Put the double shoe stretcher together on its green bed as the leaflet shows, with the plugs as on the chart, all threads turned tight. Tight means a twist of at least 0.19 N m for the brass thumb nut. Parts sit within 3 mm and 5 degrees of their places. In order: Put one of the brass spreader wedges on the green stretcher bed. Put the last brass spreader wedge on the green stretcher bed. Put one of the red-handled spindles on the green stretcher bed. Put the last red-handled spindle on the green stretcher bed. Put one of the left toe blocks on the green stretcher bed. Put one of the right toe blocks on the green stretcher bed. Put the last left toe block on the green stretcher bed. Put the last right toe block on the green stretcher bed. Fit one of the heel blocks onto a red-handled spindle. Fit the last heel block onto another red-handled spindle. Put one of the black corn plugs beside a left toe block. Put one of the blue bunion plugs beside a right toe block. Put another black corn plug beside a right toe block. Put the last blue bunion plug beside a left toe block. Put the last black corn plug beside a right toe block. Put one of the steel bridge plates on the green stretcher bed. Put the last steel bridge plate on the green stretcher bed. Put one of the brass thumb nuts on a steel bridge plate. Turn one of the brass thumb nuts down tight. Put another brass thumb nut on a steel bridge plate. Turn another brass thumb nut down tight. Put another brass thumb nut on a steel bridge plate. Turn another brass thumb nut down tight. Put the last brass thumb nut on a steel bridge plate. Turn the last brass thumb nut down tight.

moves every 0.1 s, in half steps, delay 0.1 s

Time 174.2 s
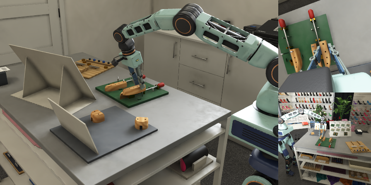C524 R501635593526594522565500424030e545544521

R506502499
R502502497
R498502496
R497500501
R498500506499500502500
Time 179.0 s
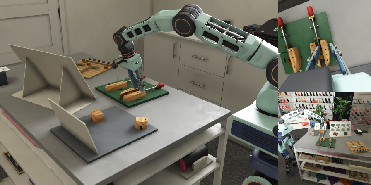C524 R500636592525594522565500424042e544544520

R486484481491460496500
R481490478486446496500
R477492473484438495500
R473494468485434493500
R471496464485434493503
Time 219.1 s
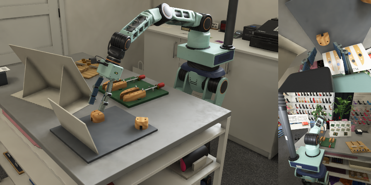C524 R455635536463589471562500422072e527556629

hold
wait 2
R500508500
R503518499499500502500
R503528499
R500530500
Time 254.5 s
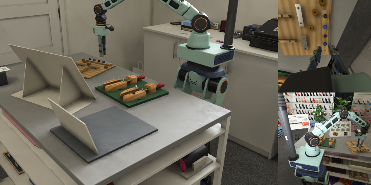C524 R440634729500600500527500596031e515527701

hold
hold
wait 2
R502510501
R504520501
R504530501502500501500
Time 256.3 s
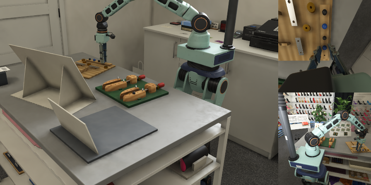C524 R441646729499600501527499596031e512531701

hold
hold
hold
hold
hold
R500488500
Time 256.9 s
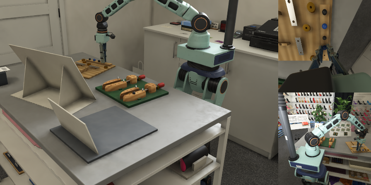C524 R441646729499600501527499596017e512531701

R501474498
R503458488
R510448470500498500500
R522456440501488498500
R533472412501478498500
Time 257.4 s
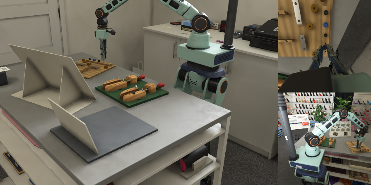C524 R441639727499600501526499596017e516526699

R541486393499474497500
R542494387499474497500
R544496385498476499500
R542496387498476499500
R544496385499476497500
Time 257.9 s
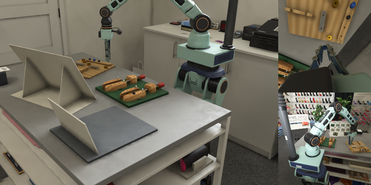C524 R451634701499600501506499600017e525514686

R542496387501476498500
R545498384500474500500
R544496385498474499500
R544496388499476497500
R542496387498476499500
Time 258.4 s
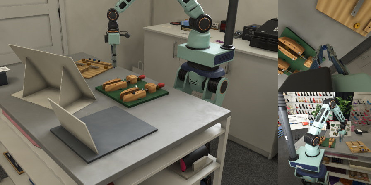C524 R464633666499600501480499598017e533508674

R544498385498476499500
R542496387500476500500
R541496389500476500500
R542496387498476499500
R542496387498476499500
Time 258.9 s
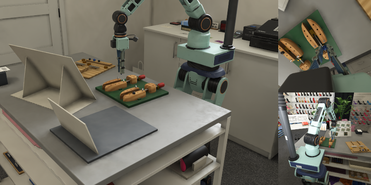C524 R476632635500600501458499591017e539507663

R540498390498476499500
R535500401498476499500
R530504417500478500500
R524510437500486500500
R519516453498492499500
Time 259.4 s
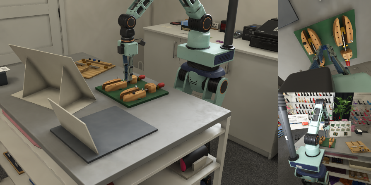C524 R486631607500600501439499579017e542510652

R509518475
R503516492
R501510498
R500504500
hold
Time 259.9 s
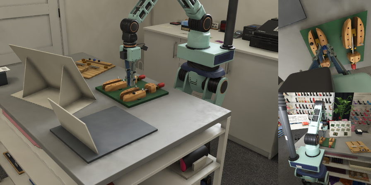C524 R489635601501600500436500577017e541513648

hold
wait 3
R500502500501500503500
R502506501499500504500
R503508502
R502508501
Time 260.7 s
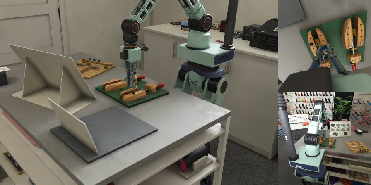C524 R489636601499600500436499577017e542513648

R500508500
R500510500
R500510500
R500508500
R500508500
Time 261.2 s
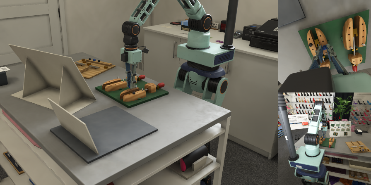C524 R489639601499600500436499577017e542514647

R500508500
R500510500
R500510500
hold
R500506500
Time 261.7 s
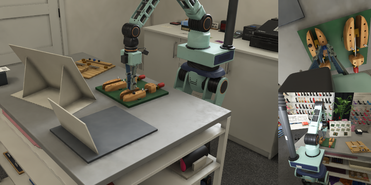C524 R489641601499600500436499577017e541514646

hold
hold
R500500500
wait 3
R500500500500500500510
hold
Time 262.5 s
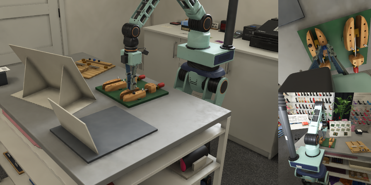C524 R489641601499600500436499577017e541515646

hold
hold
R500498500
R500490500
R498476503
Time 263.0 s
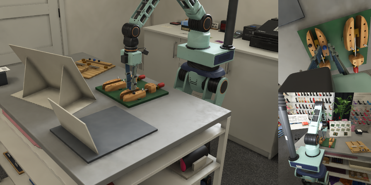C524 R489641601499600500436499577027e541514647

R493458515
R485452533500504500500
R476462563500512500500
R463480586500520500500
R456492600498524499500
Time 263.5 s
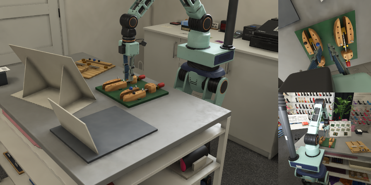C524 R486631608498600500440499580027e543509653

R452498607499524497500
R452500610501522498500
R454498608502522501500
R454498608500522500500
R454500608500524500500
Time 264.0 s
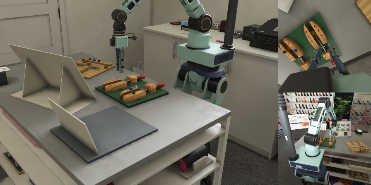C524 R472630640499600499460500592027e539506665

R452502610500524500500
R454500608500522500500
R452498607502522501500
R452500607503522499500
R454500608500522500500
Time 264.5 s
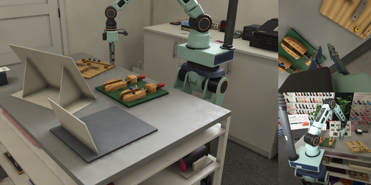C524 R459630671499600500481500598027e532508676

R452500610500524500500
R452498610500524500500
R452500610502522501500
R452500607502522501500
R452498610502524501500
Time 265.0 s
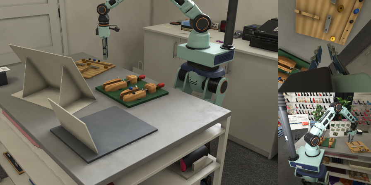C524 R446629701500600500503500600027e523515687

R454500608500522500500
R456502600499522502500
R461504589501522503500
R468508572502518501500
R475514553502510501500
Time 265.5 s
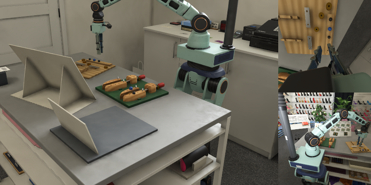C524 R436630726500600500522500598027e514528700

R483520537
R491518518501502503500
R497514505
hold
hold
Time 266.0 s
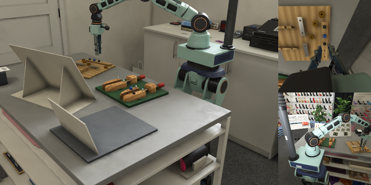C524 R432634734499600500527500596027e511536705

hold
hold
R500502500
hold
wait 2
R501510498
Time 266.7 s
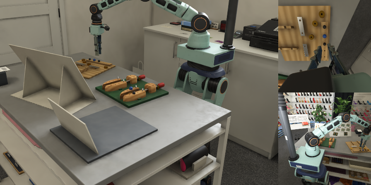C524 R432634734499600500527500596027e511536705

R501522498501500498500
R501532498
R503536499
R503536499
R500534500
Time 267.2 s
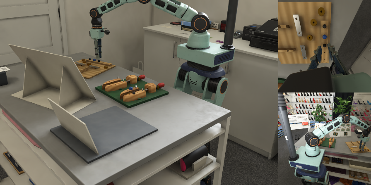C524 R432641734500600501527499596027e509538705

R500526500
R500516500
R500508500
hold
R500502500500498500481
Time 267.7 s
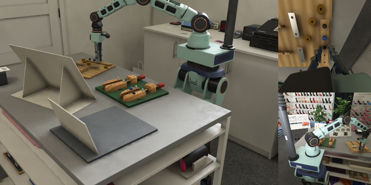C524 R432646734500600501527499596027e508541705

hold
hold
hold
hold
hold
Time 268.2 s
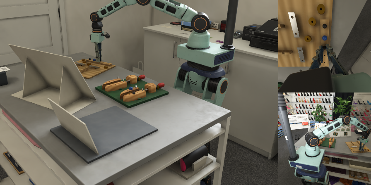C524 R432647734500600501526499597014e508541705

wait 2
R500488500
R500476500
R499458490
R496448476
R494456446500492500500
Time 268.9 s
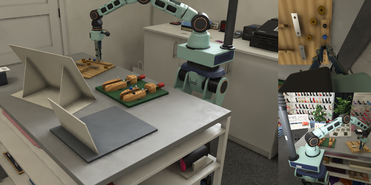C524 R432642733499600501526500597014e509538704

R491472418500484500500
R490486394499480497500
R491494385499480497500
R498498382500478500500
R504496381500478500500
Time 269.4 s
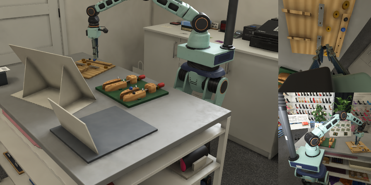C524 R430634710500600501513499599014e511533693

R509494380498480499500
R512498382498480499500
R517498382498480499500
R522496381500480500500
R529496385500478500500
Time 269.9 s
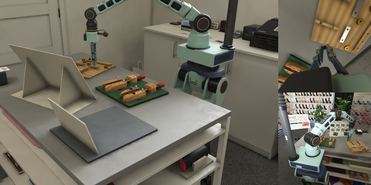C524 R433634678500600500493500600014e514529678

R534496386498478499500
R536496390498480499500
R540496390500480500500
R548496390500478500500
R553496393500478500500
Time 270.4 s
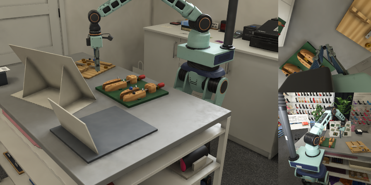C524 R442633646500600500473500596014e520525665

R556496398498478499500
R561496399498478499500
R566496402500478500500
R569496404500478500500
R572496411498480499500
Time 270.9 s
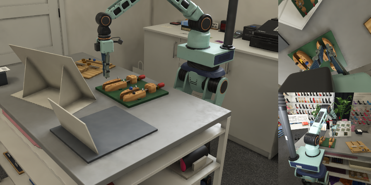C524 R458631618500600500454500589014e528521654

R572496418499480497500
R567498427501480498500
R558504440500484500500
R546512456498488499500
R532518469498492499500
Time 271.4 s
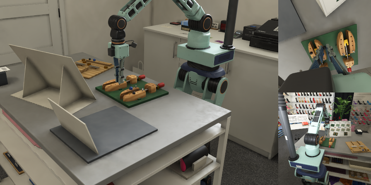C524 R475631598500600501440500580014e537519645

R516520482
R506516494500500500500
R499508502
R499504502
hold
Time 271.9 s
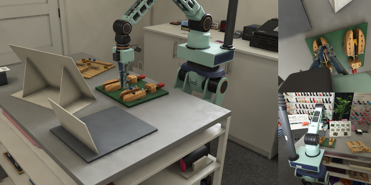C524 R481635592501600500436500577014e538520643

hold
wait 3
R500502500
R500506500501500503500
R500510500
R500512500
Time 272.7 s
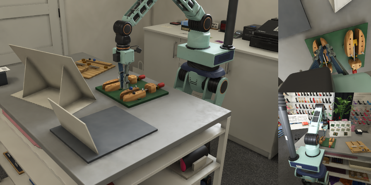C524 R481636592500600500436500577014e538520642

R498512499
R498510499
R500508500
R500508500
R500508500
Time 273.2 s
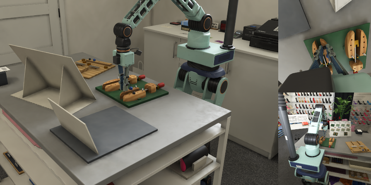C524 R481639592499600500436500577014e537522642

R500510500
R500510500
R500508500
R500504500
hold
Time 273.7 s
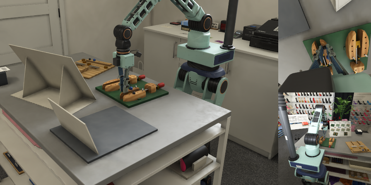C524 R481641592499600500436500577014e536523641

hold
R500502500500500500510
hold
hold
hold
R500498500
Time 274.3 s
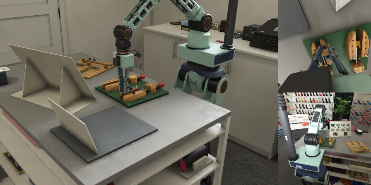C524 R481641592499600500436500577024e536523641

R500488500
R501474503
R496458514
R491450532500504500500
R483456563500514500500
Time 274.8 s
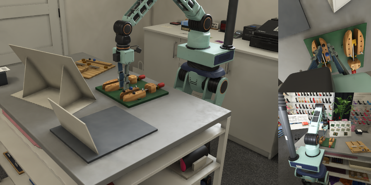C524 R480635594499600500436500577024e538520643

R477472590500524500507
R471486607500528500500
R469492614501528498500
R469494618501528498500
R467494617500528500500
